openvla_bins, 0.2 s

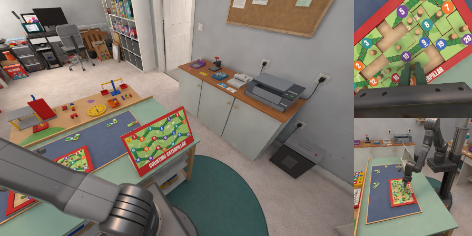R -663 313 732, -1 57 82, 100 -5 5, 10. Base. Head -38 44. Camera 1544, 0 -73 -68

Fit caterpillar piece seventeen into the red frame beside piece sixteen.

128 131 130 128 128 128 0 128 128 128 128 128
